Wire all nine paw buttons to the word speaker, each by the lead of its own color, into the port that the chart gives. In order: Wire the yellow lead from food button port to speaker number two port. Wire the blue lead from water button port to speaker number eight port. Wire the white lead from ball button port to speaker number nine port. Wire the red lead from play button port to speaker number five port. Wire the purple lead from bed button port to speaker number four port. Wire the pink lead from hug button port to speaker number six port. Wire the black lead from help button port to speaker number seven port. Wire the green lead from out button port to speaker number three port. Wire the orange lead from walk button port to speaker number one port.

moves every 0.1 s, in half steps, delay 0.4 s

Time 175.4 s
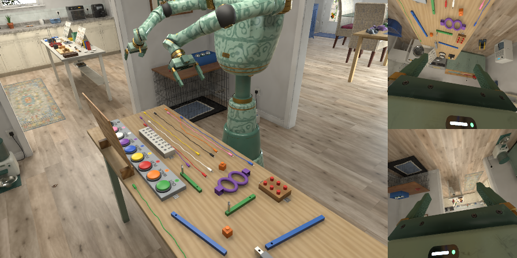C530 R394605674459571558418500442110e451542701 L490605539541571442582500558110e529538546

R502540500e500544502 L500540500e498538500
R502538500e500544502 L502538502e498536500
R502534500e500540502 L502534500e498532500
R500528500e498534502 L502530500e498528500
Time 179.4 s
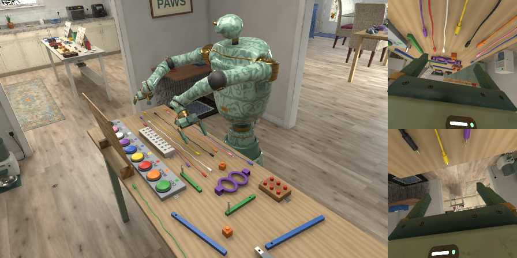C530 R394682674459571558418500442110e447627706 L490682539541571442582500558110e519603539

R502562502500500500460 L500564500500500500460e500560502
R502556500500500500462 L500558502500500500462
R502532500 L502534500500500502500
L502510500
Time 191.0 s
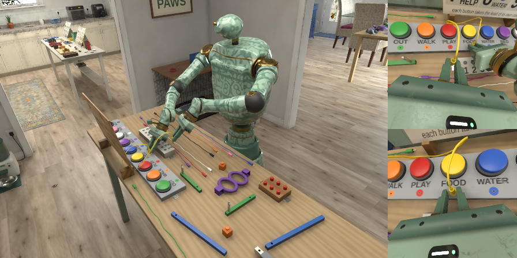C530 R425698540450571450429500570021e461647639 L459674530434571476466500594011e556618507

R496436560e464482560 L472498538500494500500
R488442568e464478566 L460500554500492500500
R480450574 L454500564498492500500
R476458576 L456508566498492500500e432510548
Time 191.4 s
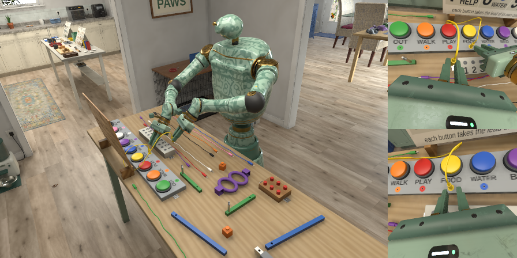C530 R427690546450571450429500570021e457648646 L459674530434571476466500594011e556618507

R474464576 L462518558500492502500e442514548
R478470564 L474534538e464524536
R484480548 L488548520e482530524
R490488526 L496544508500500500500
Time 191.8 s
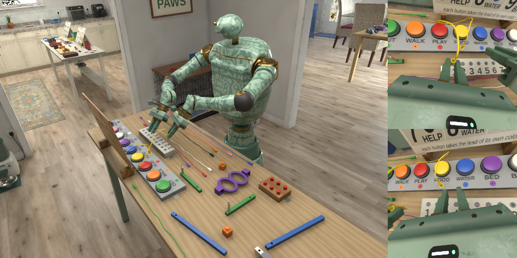C530 R425678561450571450429500570021e450644660 L451674541435571472461500592011e544620514

L500530504
L502518502
L502508502
L500502500
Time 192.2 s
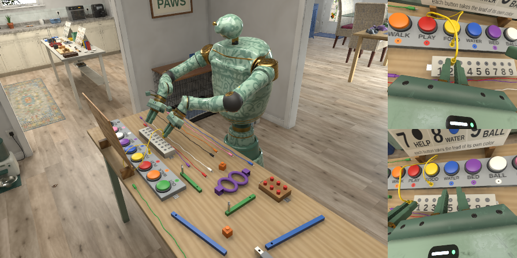C530 R421671575450571450429500570021e446640675 L445683550436571470457500590011e534626523

hold
hold
hold
hold
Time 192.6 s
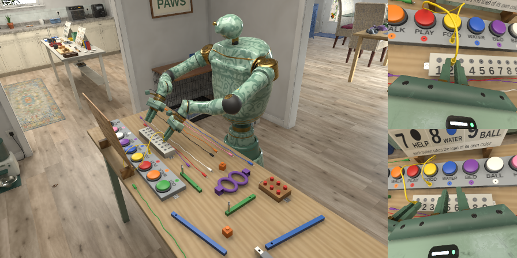C530 R420671576450571450429500570021e446640675 L445687550436571470457500590011e534628524

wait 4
L494502496
L486506492
L484508492
L486508492
L492510496
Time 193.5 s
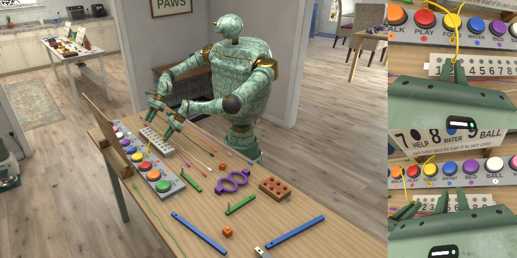C530 R420671576450571450429500570021e446640675 L444687550436571470457500590011e534628524

L498512498
L500512500
L500512500
L502516502
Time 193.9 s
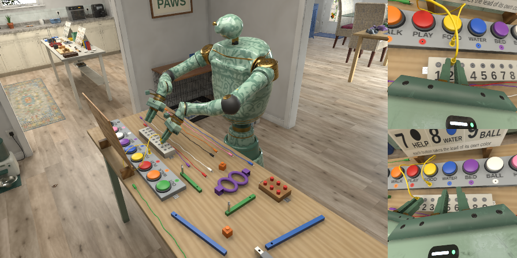C530 R420671576450571450429500570021e446640675 L441689548436571470457500590011e533629526

L502518500
L502522500
L502522500
hold
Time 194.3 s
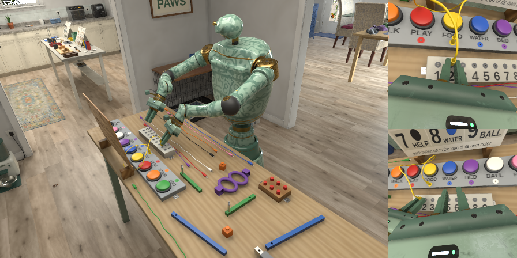C530 R420671576450571450429500570021e446640675 L441692548436571470457500590011e533630526

L500514500
hold
hold
L502504500
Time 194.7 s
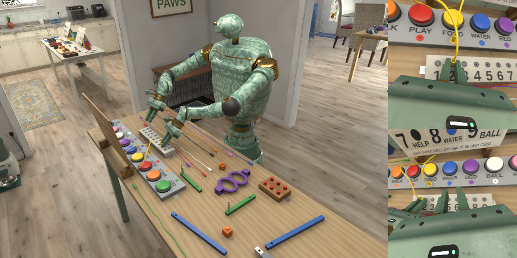C530 R421671576450571450429500570021e446640675 L441694548435570469457500590011e533633527

L502498500502500498515e496490498
L502498502502500498510
hold
hold
R502500502 L502496500
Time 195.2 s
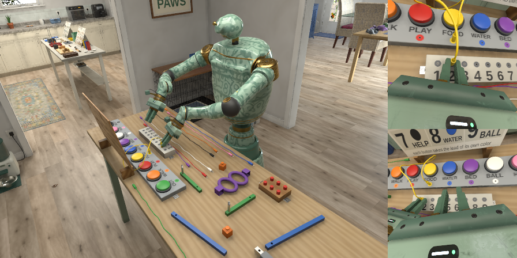C530 R420671576450571450429500570021e446640675 L441694548435570470457500590011e533633527

R508504512506494498500 L512488504
R516506522514490498503 L524474510
R522506532522488498500 L534446516
R524508540526486498500 L542426516498502496500
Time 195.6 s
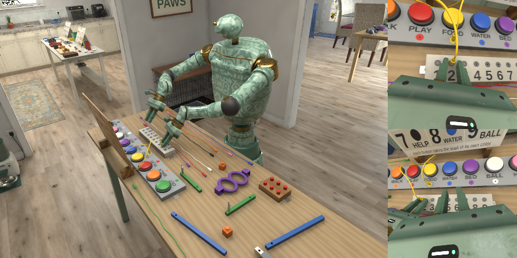C530 R420671576450571450429500570021e446640675 L441694548436571470457500590021e533631526

R526510542526482496500 L558430508496506488500e520448466
R526510542528482496500 L570448498494512480503e528444462
R526510542528484496500 L574474486494518474500e534454464
R526510540528484496500 L572494478494520470500
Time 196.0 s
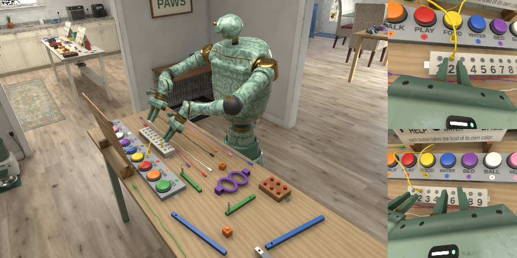C530 R424672581455577455424493564024e445639677 L447686551436571470458500591021e535629523

R524510542528484496500 L568504476492520468500
R524508544528484496503 L568506476492520468500
R526508544528484496500 L570506478492518468500
R526508542528484496500 L572506476492518468503
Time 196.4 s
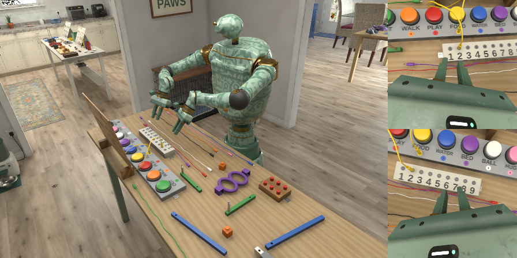C530 R429675590462586467416483551024e444635680 L461677549444579474468509594024e541619515

R524508542528484496500 L570506476492520468500
R524508544528484496500 L568506476494520470500
R524508544528484498500 L570504476492520470500
R526508544528484496500 L570504476492520468500
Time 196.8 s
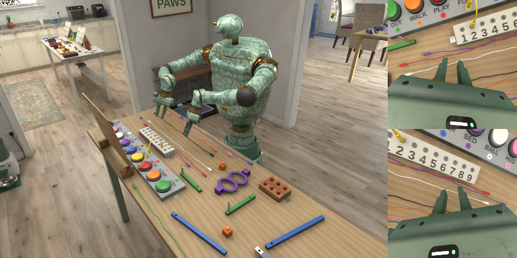C530 R435677599468593481410476536027e443632681 L476678544460588475486521597025e548613510

R524506544528484496500 L570504474492520468500
R524506544528484496503 L570504474492520468503
R524506542528484498500 L570504474492518468500
R524508544528484496500 L570504474492520470500
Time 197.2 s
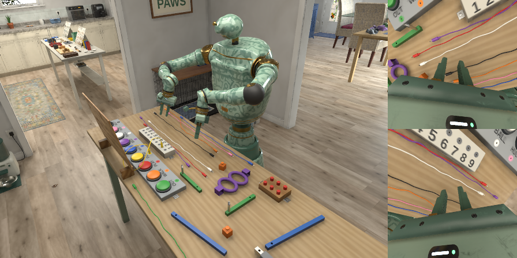C530 R441679610472596498405473517027e442628681 L493680538478594474508528596027e556608506

R524506544528484496500 L570502474492520470500
R524506544528484496500 L570502474492520468500
R524508544528484496500 L570502474492520468500
R522510544528484498500 L570502474492520468500
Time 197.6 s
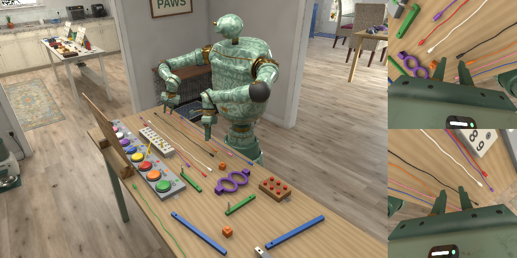C530 R446681619473595514404473500030e441625681 L508681533496595470529529591030e562605504

R522510542528484498500 L568506474492520468500
R524512542528484496500 L568508474492520468503
R524514542526484496500 L568510472492518470500
R522516542526484496503 L568514472492518470500
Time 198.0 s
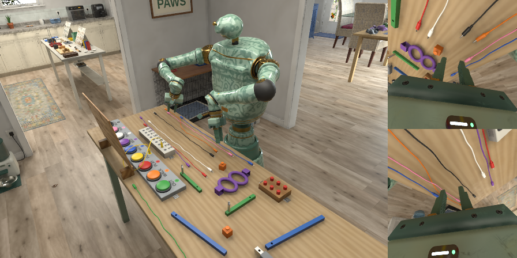C530 R450682627473592528404477485030e440622679 L521681528510593465546527585030e565604503

R522520542528484498500 L568520474492520470500
R522526542528484498500 L568526474492520470500e518534496
R522530542526484496500e504508472 L568532472492520470500e524546494
R522532540526484496500 L564534474492520470500e522550498
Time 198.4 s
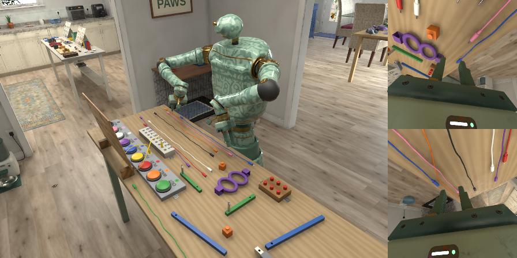C530 R455685636471586543406484469030e440621676 L535684522525587457563519575033e569603502

R518526532522486498500 L552530480494516476500e516538500
R514518524516490498500 L540522486496512482500e510524500
R506510514 L522510492496506490500
L506502498
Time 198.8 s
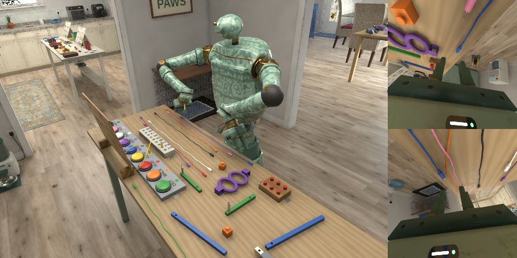C530 R461693646466575557412495453033e441622669 L552691515538575446578505562033e575612501

hold
hold
hold
hold
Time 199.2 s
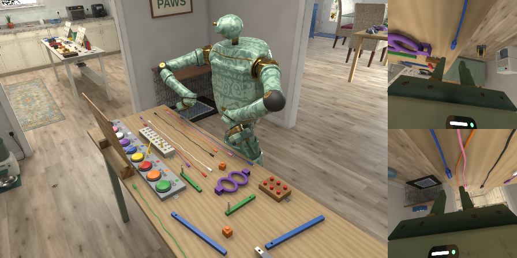C530 R462695650464571561414500449033e441625666 L557695513541571442582500558033e576615501

hold
R504524496502500500485 L500526496500502500490
R506548494 L498552494e504544506
R504550494 L500554494e506546506
R502536498 L500538498
R502518500498500500500 L500520502
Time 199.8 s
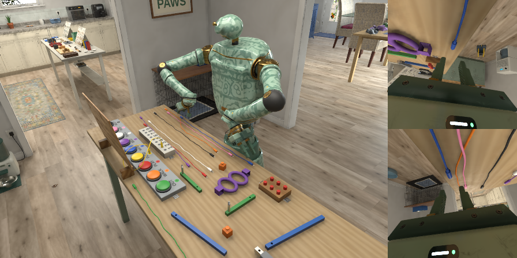C530 R463697649464571561414500449031e442626666 L557697512541571442582500558033e575617501

R500506500
hold
hold
R500502502500500498483 L500500500502500500477
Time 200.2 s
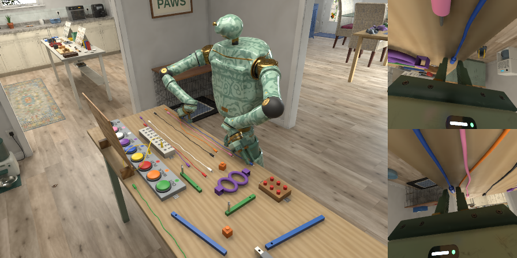C530 R463705649464570562414500450017e444633665 L556706511541570442582500557023e575624502

hold
hold
hold
hold
hold
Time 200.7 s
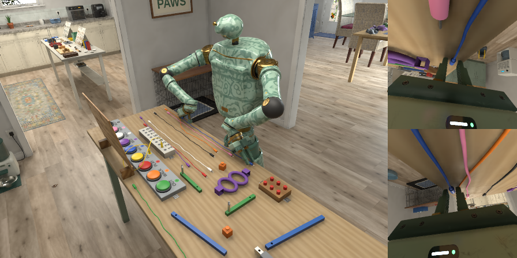C530 R463705649464570562414500450017e444633665 L556706511540571442582500557012e576624502

hold
R504474496498502500500 L496470506500498502500
R506446490494504500500 L490442510500494506500
R506434484484512502500e486448508 L486434512502488516500
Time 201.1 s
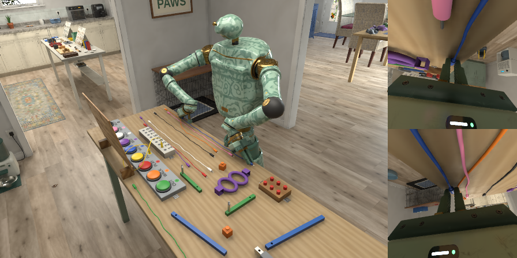C530 R463705649464570561414500450011e444633665 L556706511540571442582500557011e576624502

R504438482476518506500e486452522 L482438512504482524500
R502444480472520506500e490458526 L480444512504478528500
R502448480472520506500 L480448510504478530500
R500448480472520506500 L478448510504478530500
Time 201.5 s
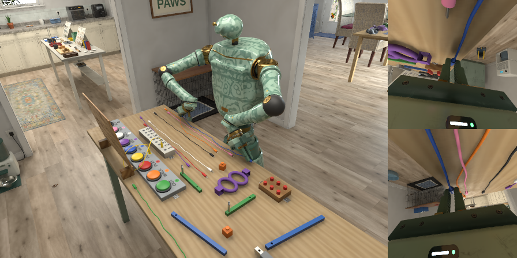C530 R464698647465573559412498452010e442625666 L555698513539573444580503560011e578617501

R500448480472520506500 L478448510504478528500
R500450480472520506500 L480448512506478528500
R500450480472520506500 L478448510506478530500
R500450480472520506500 L478450508504478530500
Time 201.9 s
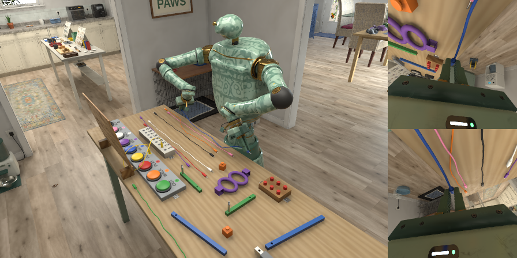C530 R464686642470583547407485467010e440616672 L551685515530583452568517572011e586609499

R498450480472520506500e500476532 L478450508504478530500
R496450478472520506500 L476450508504478530500
R494450476470522506500 L474450508504478528500
R492452474470522506500 L470452504504478528500
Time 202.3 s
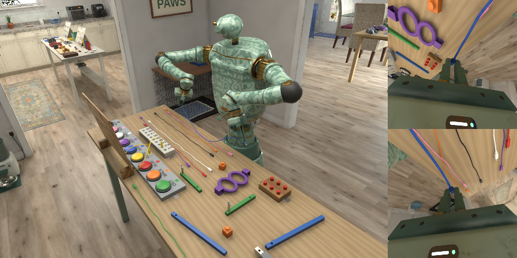C530 R464676638471589534404476484010e439610676 L546675517519589459552526581011e592605500

R488456474470520506500 L468456504506478530500
R482460472470520506500 L464460500506478530500
R478462470470520506500 L460462498504478530500
R472464468472520506500 L456468496504480530500
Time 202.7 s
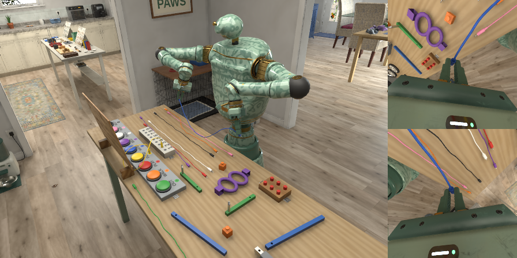C530 R463663633471594516405470508010e440602684 L540663519503594465528533590011e600600501

R468468466472520506500 L450470492504480530500
R462474464470520506500 L446474488504478530500
R456478462470520508500 L442478488504478530500
R450484460470520508500 L436482484504478532500
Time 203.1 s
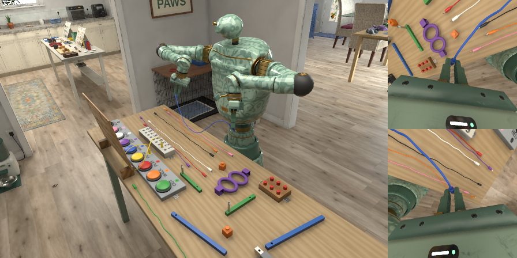C530 R460655627469595501409469527010e440600689 L533655519489594468508533594011e602599501

R444488458470520506500 L432488480504480532500
R438492454470520506500e498536510 L426494476504480530500
R432496452468520508500e500538504 L420498474504478530500
R426500452468520508500 L418500472504478532500
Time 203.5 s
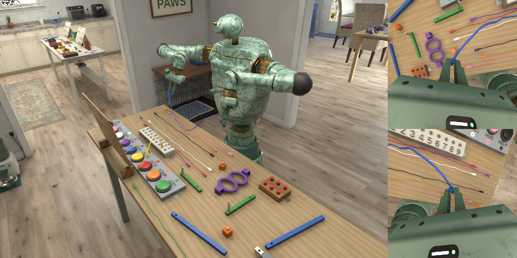C530 R451649619463592486416473547010e441601692 L521649517474591468485529595011e600598501

R426500452470520508500 L418500470504480532500
R428502452470520508500 L420500470504480532500
R428500452470518508500 L420500472504480530500
R440500462474516506500 L434500478502482526500
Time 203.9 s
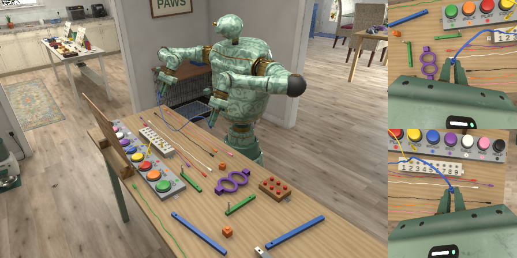C530 R438647609456585473426482565010e441607693 L505647512459585466464520591011e593599500

R456500472480512506500 L452500484502486520500
R478498484490506504500 L474500492
hold
hold
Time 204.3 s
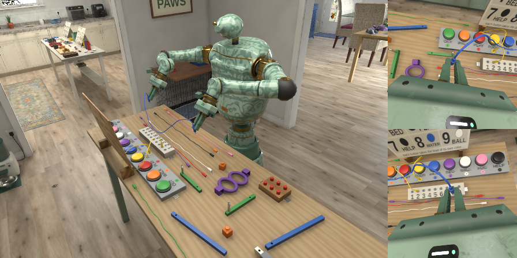C530 R419647598446575462439496579010e441614690 L485647505446574461446504584011e582604500

hold
hold
hold
hold
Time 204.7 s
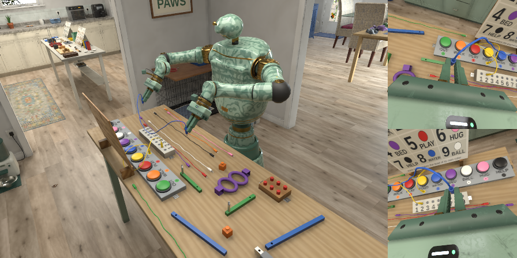C530 R415647595443571459442500581010e441615689 L480647503443571459442500581011e580605500

hold
hold
hold
B501496500
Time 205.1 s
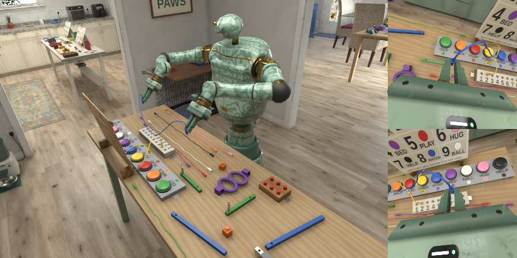C530 R415647595443571459442500581010e441615689 L480647503443571459442500582011e580605500

B504485500
L498498502 B507471500
B509459499
B511450499
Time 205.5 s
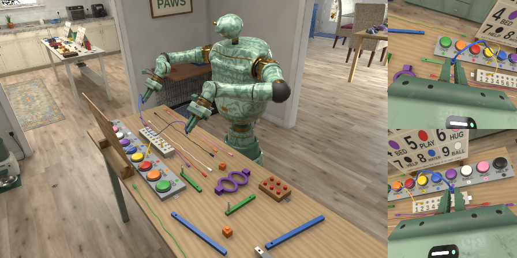C530 R415647595443571459442500581010e440616690 L480647504443571459442500582011e579605500

B513445499
B514445499
B513448499
B511455499
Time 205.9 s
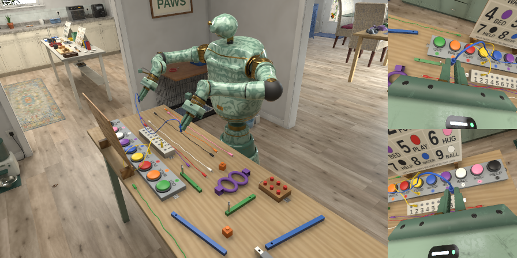C530 R406647603443571459442500582010e432615697 L471647511442571460442500582011e571605508

R504498500 B508466499
L506498498500500502500 B504479500
hold
hold
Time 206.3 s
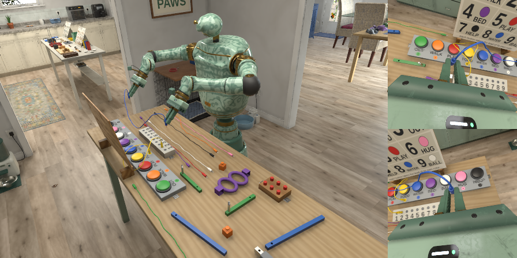C530 R387648620443571459442500582010e414615714 L452647528443571459442500582011e552605524

hold
hold
hold
hold
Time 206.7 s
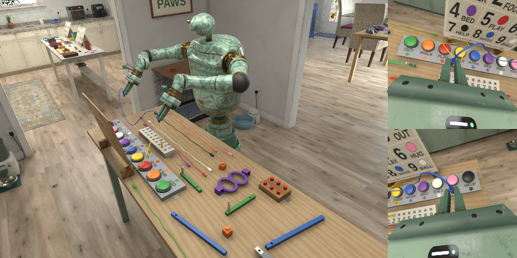C530 R380648627443571459442500582010e406616721 L445647535442571459442500582011e544605531

hold
hold
hold
hold
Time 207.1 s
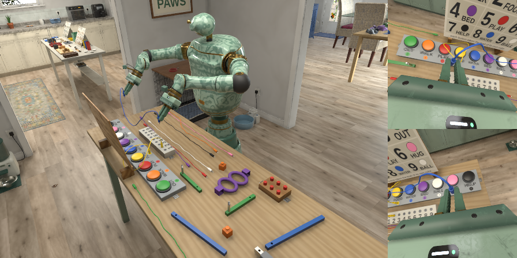C530 R380648627443571459442500582010e406616721 L445647535442571459443500582011e544605531

hold
hold
R494496472500494500500 L478496494500504500500
R486492440500490500500 L452494488500510500500
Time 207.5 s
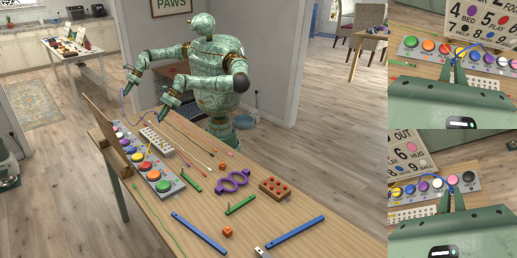C530 R380648627443571459442500582010e406616721 L445647535442571459443500582011e545605531

R478492414500486502500 L430496484500514500500
R478492400498484502500 L418496486500516502500
R484492394498488502500 L408496498500514502500
R490498392498492502500 L406500510498510502500
R498506394498494502500 L404508524
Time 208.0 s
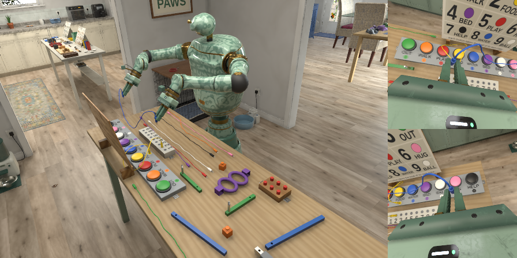C530 R378647618445571457438500579010e405616711 L438646533441571462446500584011e538605531

R512514404 L408518534e410506540
R540532442498496500500 L440538544
R568548480498494500500 L476556550500502502500
R584556508500492500500e500530514 L498564548
